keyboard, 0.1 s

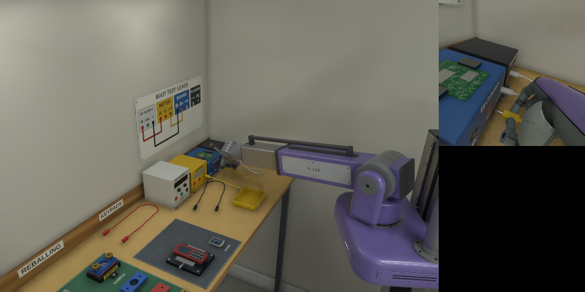R 18 815 1518, -38 90 23, 52 0 86, 0, tips 18 36 105, 19 57 103, 7 33 70, -8 29 64, -17 31 56. Base. Camera 845, 0 41 91, 100 0 0

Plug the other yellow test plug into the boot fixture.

> a3 w2
